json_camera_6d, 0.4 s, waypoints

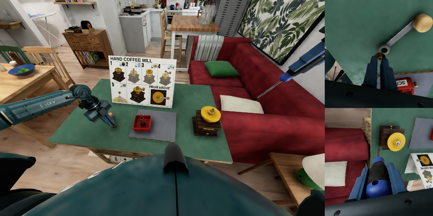R 395 -117 309, -23 55 81, -96 0 -27, 32. L -283 79 588, 29 70 65, 48 -69 54, 7. Base. Head 5 48. Camera 1394, 0 -67 -74
{"right": {"position": [0.395, -0.117, 0.309], "rotation": [0.149, 0.836, -0.528, -0.963, 0.001, -0.270], "gripper": 0.032}, "left": {"position": [-0.283, 0.079, 0.588], "rotation": [-0.825, -0.158, 0.542, 0.484, -0.692, 0.536], "gripper": 0.007}, "base": [0.000, 0.000, 0.000], "head": [0.086, 0.839]}

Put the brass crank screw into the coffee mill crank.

{"right": {"position": [0.395, -0.117, 0.308], "rotation": [0.149, 0.836, -0.528, -0.963, 0.001, -0.270], "gripper": 0.000}, "left": {"position": [-0.280, 0.081, 0.602], "rotation": [-0.825, -0.163, 0.541, 0.485, -0.696, 0.530], "gripper": 0.000}, "base": [0.000, 0.000, 0.000], "head": [0.086, 0.838]}
